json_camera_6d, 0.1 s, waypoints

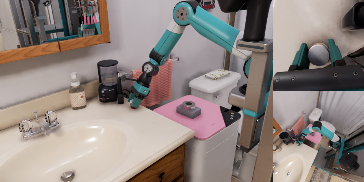R -17 58 1132, -45 87 21, -31 -37 88, 43. Camera 679, -5 -92 -40
{"arm": {"position": [-0.017, 0.058, 1.132], "rotation": [-0.841, -0.327, -0.432, -0.308, -0.367, 0.878], "gripper": 0.043}}

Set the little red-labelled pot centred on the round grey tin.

{"arm": {"position": [-0.018, 0.031, 1.120], "rotation": [-0.841, -0.330, -0.428, -0.306, -0.362, 0.881], "gripper": 0.039}}
